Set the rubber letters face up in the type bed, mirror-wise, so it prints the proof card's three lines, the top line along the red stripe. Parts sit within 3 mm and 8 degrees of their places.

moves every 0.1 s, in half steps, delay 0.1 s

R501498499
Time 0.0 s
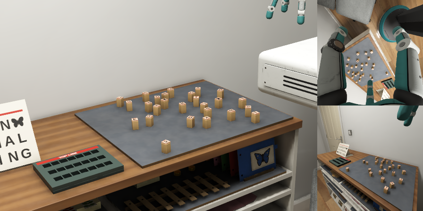C521 R596565588500600500419500441158t500410647i585472647m553573647r447573647l415472647e599447503

Ri502499499l498499499
Ri510497495l490497495
Ri519494489l481494489
Ri518494489l482494489
Ri516495489l484495489
Ri512496491l488496491
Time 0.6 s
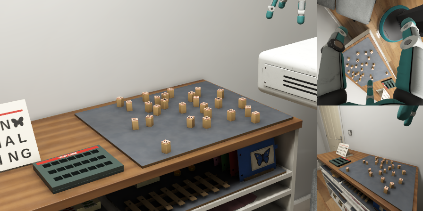C521 R596565588500600500419500441158t500410647i605466636m553573647r447573647l395466636e599447503

Ri507498494l493498494
Ri504499496l496499496
hold
R484508501t500504500m498497500r502497500
R460524504t500507500m496494500r504494500
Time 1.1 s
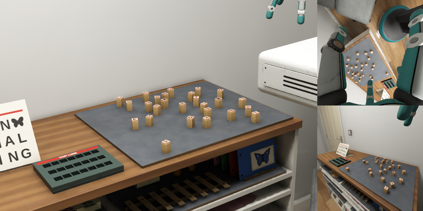C521 R595566588500600500419500441158t500411647i612464629m552572647r448572647l388464629e599447504

R430542510500504500500t500510500m494492500r506492500
R405556514500512500500t500510500m494492500r506492500
R389564518501530501500t500509500m494492500r506492500
R385566516501552501500t500507500m494491500r506491500
R385566516501568501500t500505500m494491500r506491500
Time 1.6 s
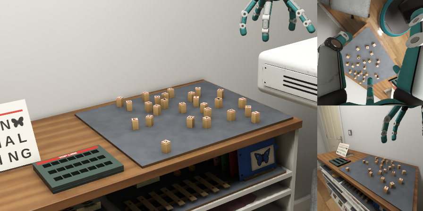C521 R573579592500600500411500454134t500425647i612464629m544561647r456561647l388464629e593450514

R385566516501574501500t500505500m494491500r506491500
R385566516501574501500t500506500m493491500r507491500
R386568515501574501500t500507500m493491500r507491500
R387568516501574501500t500508500m493491500r507491500
R386566518501576501500t500508500m493491500r507491500
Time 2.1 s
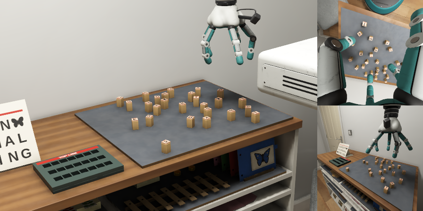C521 R541597596501600500402501520106t500434647i613464629m535547647r465547647l388464629e576462529

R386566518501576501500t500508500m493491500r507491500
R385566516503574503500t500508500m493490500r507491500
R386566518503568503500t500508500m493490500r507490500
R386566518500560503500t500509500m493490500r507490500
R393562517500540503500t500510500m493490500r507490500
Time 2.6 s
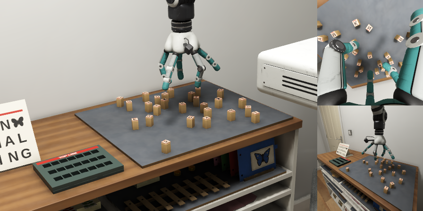C521 R510616600501600500435501576076t500446647i612464629m525534647r475534647l388464629e557481539

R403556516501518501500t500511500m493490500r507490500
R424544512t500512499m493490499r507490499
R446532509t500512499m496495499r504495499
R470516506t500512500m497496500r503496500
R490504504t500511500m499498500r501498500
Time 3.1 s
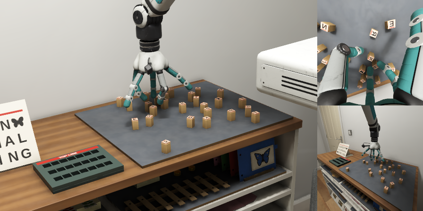C521 R488629603501600500445501584043t500465646i612464629m516522647r484522647l388464629e543504543

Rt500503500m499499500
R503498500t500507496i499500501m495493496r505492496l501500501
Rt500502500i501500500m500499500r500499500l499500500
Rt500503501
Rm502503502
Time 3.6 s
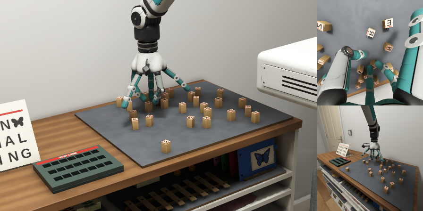C521 R488629603500600500445500584031t500473645i613463629m513518645r487517645l387463629e543505543

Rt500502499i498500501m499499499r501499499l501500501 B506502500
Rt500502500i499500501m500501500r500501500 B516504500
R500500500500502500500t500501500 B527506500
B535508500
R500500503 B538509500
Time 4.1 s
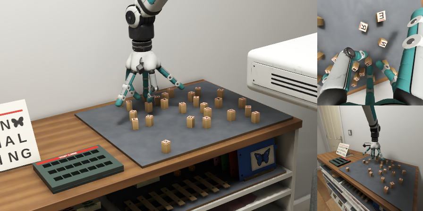C521 R482629608500600500446500584032t500475646i613463629m514519646r486519646l387463629e538505547

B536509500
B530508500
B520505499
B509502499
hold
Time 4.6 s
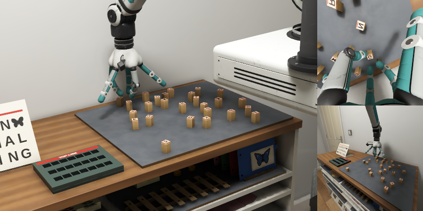C521 R469629619501600500446500584033t500475646i613463629m514520646r486520646l387463629e525504558

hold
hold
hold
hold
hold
